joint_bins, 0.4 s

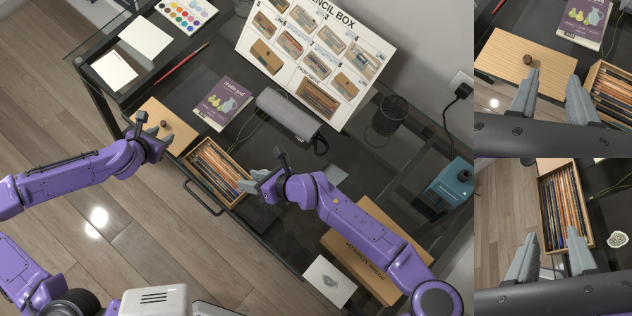R joints 106 41 69 106 112 38 -18, 509 10 884, 14 73 -67, 85 -44 -30, 36. L joints 114 73 58 122 41 55 40, 567 271 859, 69 -11 -71, -17 -98 -1, 36. Torso joints 626. Base. Camera 98 -81 2058, 36 11 -93, 31 -95 1

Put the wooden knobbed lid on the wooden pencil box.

137 160 133 135 133 157 101 115 108 109 128 108 81 142 187 99 128 128 128 128
